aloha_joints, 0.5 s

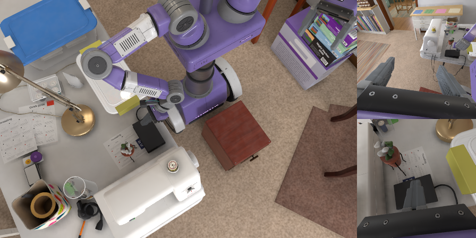R joints 91 69 48 140 36 -100 154, 206 -444 135, -4 -65 -76, -100 7 -1, 0. L joints 4 -8 -1 124 49 52 57, 385 94 567, 36 -79 -49, -92 -23 -31, 94. Torso joints 335. Camera 573 -502 1272, -25 16 -95, 52 85 0
[0.065, -0.132, -0.013, 2.164, 0.863, 0.914, 0.995, 1.00, 1.590, 1.200, 0.834, 2.443, 0.635, -1.739, 2.692, 0.00, 0.335]

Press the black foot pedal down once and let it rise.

[0.065, -0.133, -0.013, 2.163, 0.862, 0.915, 0.996, 1.00, 1.595, 1.263, 0.794, 2.436, 0.598, -1.778, 2.722, 0.00, 0.335]
